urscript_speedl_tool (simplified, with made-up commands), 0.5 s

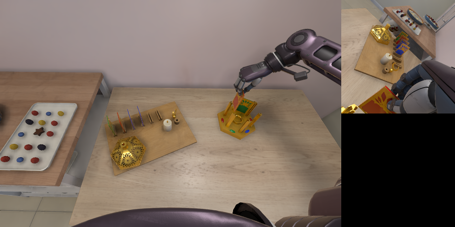R 263 405 371, -4 100 -2, -100 -4 -1, 0, tips 13 33 105, 20 45 105, 5 44 105, -9 36 47, -18 35 42. Base. Head 0 56. Camera 627, 0 83 56, 100 0 0

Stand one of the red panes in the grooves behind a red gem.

speedl(in_tool([-0.001, -0.003, 0.042, -0.02, -0.01, -0.15]), a=5)
rq_move(255)
set_thumb([0.000, 0.000, 0.000])
set_index([0.000, 0.000, 0.000])
set_middle([0.000, 0.000, 0.000])
set_ring([0.000, 0.000, 0.000])
set_little([0.000, 0.000, 0.000])
set_base([0.000, 0.000, 0.000])
set_head([0.00, 0.00])
